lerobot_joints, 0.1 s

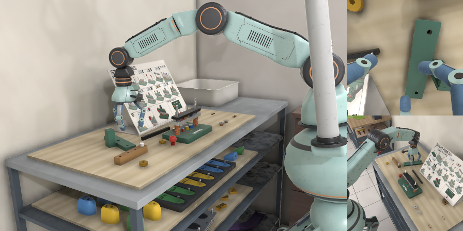R joints -20 50 58 -4 64 -26, 595 218 84, -1 0 -100, 68 73 -1, 71, tips 0 -52 147, 26 15 147, -41 24 147. Torso joints 249. Base. Camera -269 1158 441, 55 -80 -25, -83 -56 -3
{"j1.pos": -19.7, "j2.pos": 49.9, "j3.pos": 58.0, "j4.pos": -3.5, "j5.pos": 64.0, "j6.pos": -26.2, "grip.pos": 50, "thumb_x.pos": 0.0, "thumb_y.pos": -52.3, "thumb_z.pos": 146.5, "index_x.pos": 26.4, "index_y.pos": 15.1, "index_z.pos": 146.8, "middle_x.pos": -40.7, "middle_y.pos": 23.8, "middle_z.pos": 146.7, "t1.pos": 249.1, "forward.pos": 0.0, "left.pos": 0.0, "turn_left.pos": 0.0}

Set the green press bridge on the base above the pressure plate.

{"j1.pos": -20.8, "j2.pos": 54.5, "j3.pos": 51.2, "j4.pos": -3.6, "j5.pos": 66.2, "j6.pos": -38.5, "grip.pos": 50, "thumb_x.pos": 0.0, "thumb_y.pos": -52.4, "thumb_z.pos": 146.5, "index_x.pos": 26.7, "index_y.pos": 15.1, "index_z.pos": 146.8, "middle_x.pos": -41.0, "middle_y.pos": 23.4, "middle_z.pos": 146.8, "t1.pos": 249.1, "forward.pos": 0.0, "left.pos": -0.1, "turn_left.pos": 0.0}
